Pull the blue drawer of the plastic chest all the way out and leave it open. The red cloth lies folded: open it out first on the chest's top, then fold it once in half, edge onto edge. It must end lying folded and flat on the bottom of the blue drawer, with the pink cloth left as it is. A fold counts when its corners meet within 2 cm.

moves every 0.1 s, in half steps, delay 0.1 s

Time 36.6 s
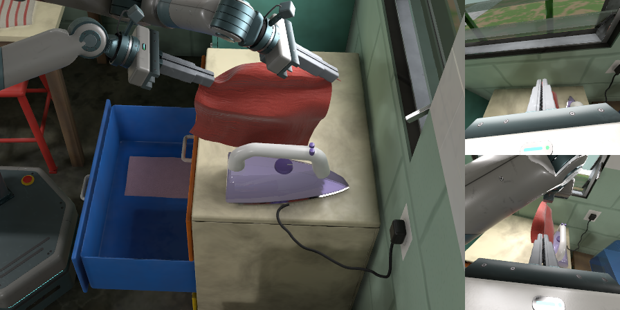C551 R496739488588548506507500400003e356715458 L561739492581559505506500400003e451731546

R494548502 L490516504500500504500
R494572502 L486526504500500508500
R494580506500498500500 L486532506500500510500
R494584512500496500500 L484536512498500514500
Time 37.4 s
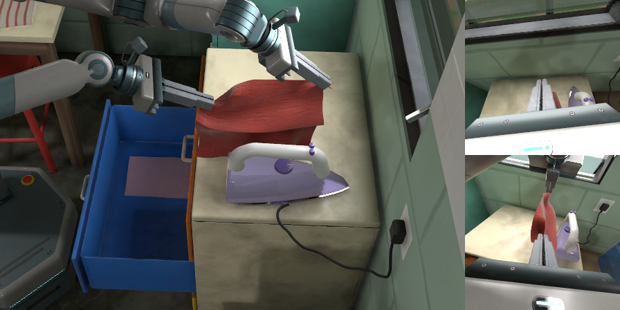C551 R496762493588547509511500401003e357727455 L559750498572570504506500400003e452735549

R490540586502484494500 L490554596499500530500
R490534586502484492500 L490552598499500528500
R490532586502484492500 L490554598499500526500
R490536584502484492500 L490556596499500522500
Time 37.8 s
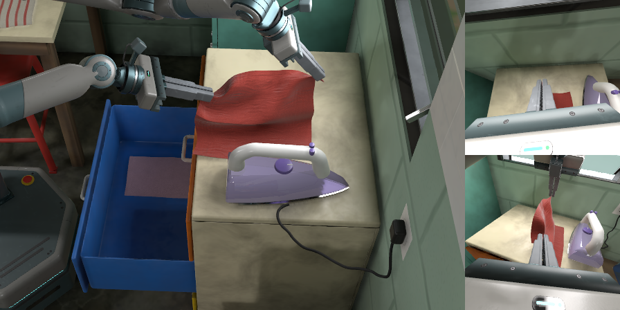C551 R495769508589543518520500402003e358734457 L558760514558581504506500400003e456738559

R490540584502484494500 L492558592498500516500
R490544580502484494500 L492564590500500510500
R490546576502486494500e515548534 L492566588
R490548576502486494500e513550536 L492568586500500502500
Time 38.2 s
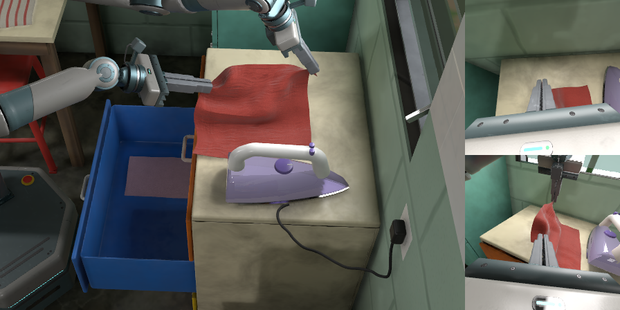C551 R494777522588539527529500404003e360743461 L557771530551586503505500400003e458745572

R490548574502488494500e509550536 L490568584
R490548572502488494500e511552540 L490568582
R492548570502488494500e509550542 L492566578
R493544550e505542534 L493560556
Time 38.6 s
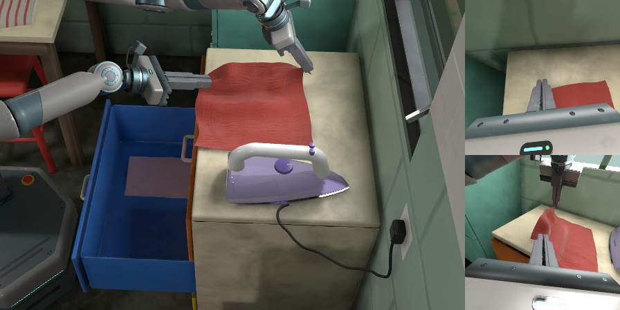C551 R493785535587536534536500407003e362752466 L556784545550586503505500400003e458756588

R495540528502494496500e503532524 L495552532
R494536506e498524512 L496544506
R496534490e496520506 L496540494
R496532486 L496538488
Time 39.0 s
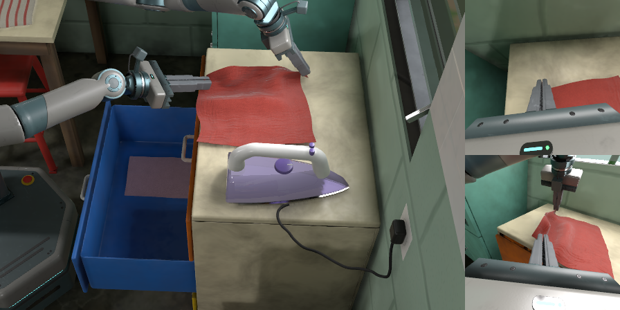C551 R493792540587534537539500408003e362759470 L556792550550586503505500400003e457762596

R496530488498500500510 L496538488500500500510
R496524498 L498530498
R496514504500500498512 L498520506500500502518
R494512508 L498506514
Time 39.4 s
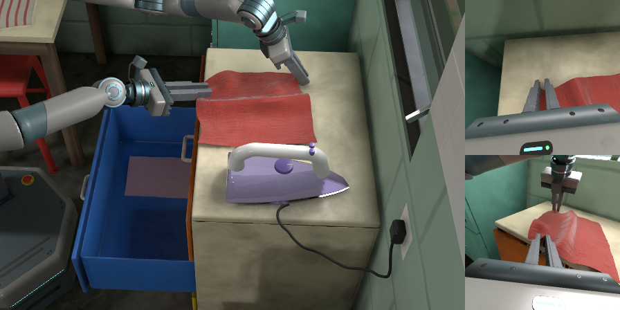C551 R493797539587533537540499408024e362762470 L556798549551586503505500400024e456764595

R494512510502502500513 L498506518500500502513
R494512512502500500500 L498506520
R494512512502500500513 L498506520500500500513
R492512514502500500500 L496506520
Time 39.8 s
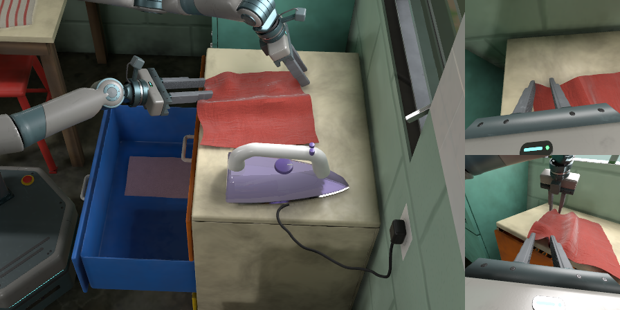C551 R492797540588530538540499408049e361766471 L556798551550586503505500400049e456765597

R494512512502502500512 L498506520500500502513e500494514
R494512516 L498506520
R494510514502500502513 L498506520500500502513
R494510516504500502500 L498506520
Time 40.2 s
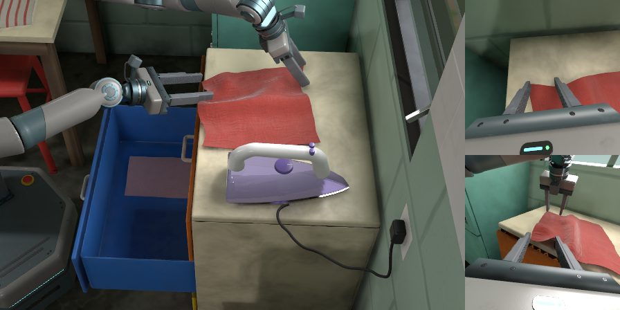C551 R492797542589528537539498408064e360771472 L556798554550586503505500400063e456764600

R494506510504500502500 L496502520
R490484504e498502498 L492480514
R488456492 L488452508
R486426480 L484422504
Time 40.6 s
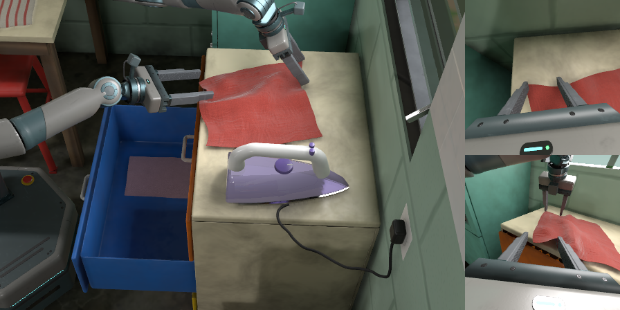C551 R491796543589528537539499408076e359773473 L556797557550587503505501400076e456764603

R481410476 L480408500
R484432480 L482430500
hold
hold
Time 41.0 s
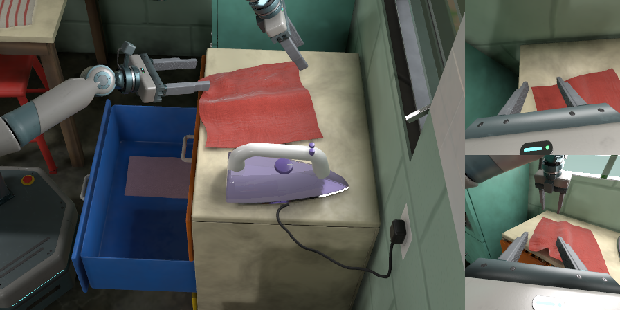C551 R489784540588528538539500408076e359767467 L553784557550587503505500400076e457759604

hold
L498498500
R494496500
hold
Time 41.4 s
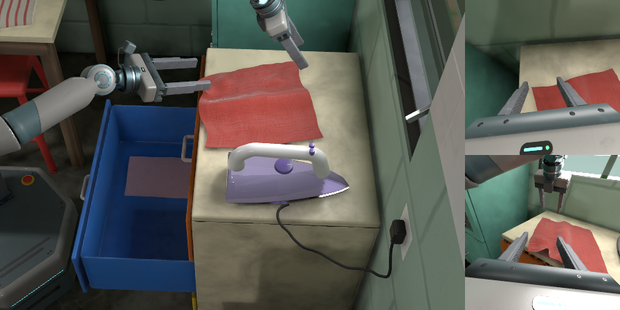C551 R489784540588528538539500408076e359766466 L554784558550587503505500400076e457758603

L496494498
L496494496
hold
hold
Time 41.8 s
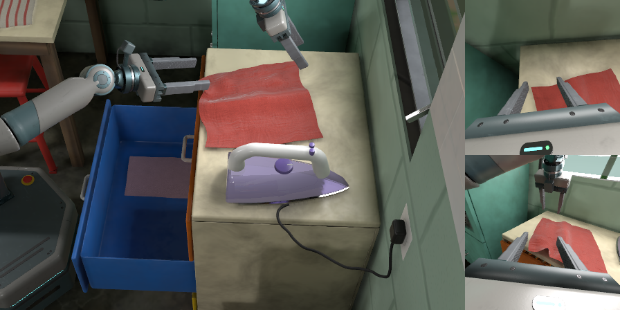C551 R489783540588528538539500408076e359766466 L553784557550587503505500400076e457758603

hold
R503500474498506504486 L470500497500500504490
R513504444498512508463e502478492 L440504491500502510473
R524508405496522512500e504466488 L402508484500504516500
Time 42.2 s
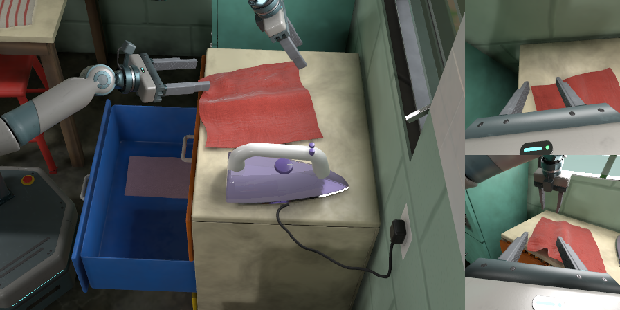C551 R490784538588529536538500407062e359766466 L551784557549587503505500400056e457758603

R527514381496526516470 L377510479498506520483
R531514369494530518500 L363512477499508522500
R531516367494530520483 L359514477499508524483e491500542
R527518381494528518500 L357514477501508526500e493476548
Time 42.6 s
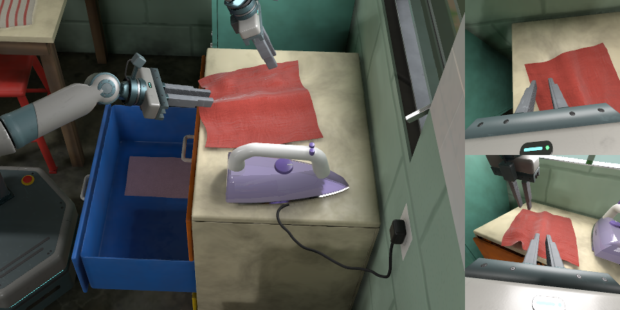C551 R495786517590539522523501403003e359760463 L531786553540592501501500400018e455762609

R524522399496524514500 L359516479501508526485e495460550
R514532432498518508500 L368518481501508526500e495462542
R505542462498510504500 L382522483499506522500e495476532
R500548484 L416532488498504516500e494496520
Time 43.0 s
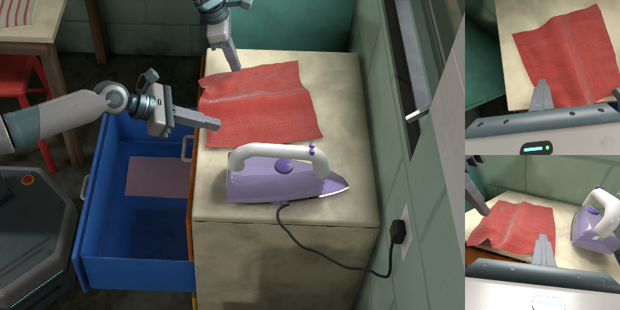C551 R500790502588546510511500401000e360756464 L511789550529596500497501400000e454757618

R498546496 L450542491498502510500e494510512
R496530498 L478548497500502506500e496512506
L490546502
R482512500 L490530514
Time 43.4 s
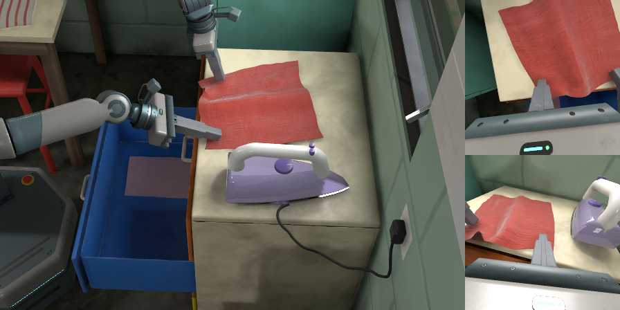C551 R500797500589546508509499400000e360759465 L500797548522598499495500400000e452757622

R470512499 L487516528
R460512499 L481506540
R456512497 L481506546
R456512499 L481506548
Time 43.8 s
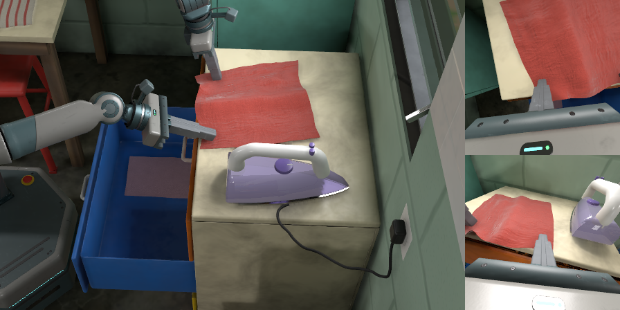C551 R496797500589545508509499400000e358762462 L498799553522598499495500400000e451756627

R458512497 L483506546
R470512497 L487506532
R482512498
hold
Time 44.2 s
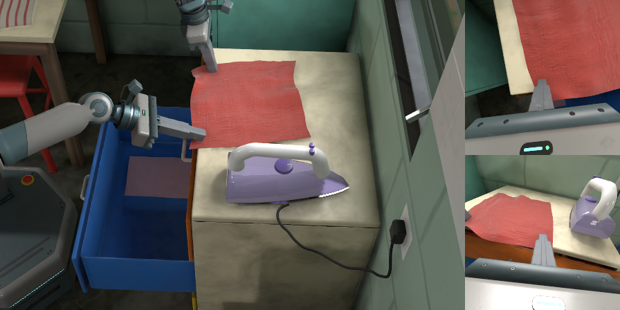C551 R490797500589545508509499400000e354764456 L496799559522598499495500400000e448753635

hold
hold
L500506502502508502500
L502506502502516502500
L504506502500528500500
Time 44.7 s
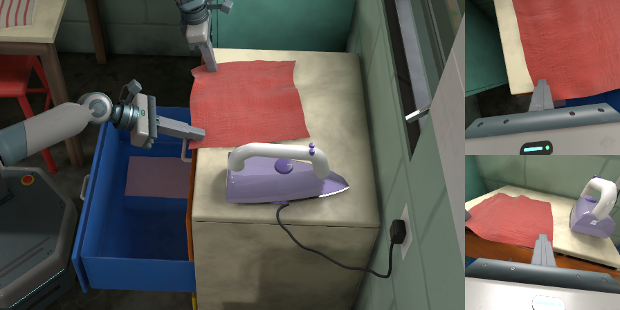C551 R490797500589545508510500400000e354764456 L496799559521598499494500400000e447752636

L504506502500534500500
L506506502500540500500
L506506502502540500500
L506506502502534498500
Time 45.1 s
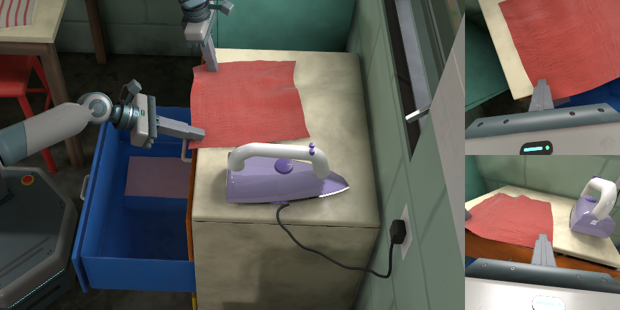C551 R490797500589545508510500400000e354764456 L496799559520598494476499403000e447751638

L504506500502528498500
hold
L502506502
hold
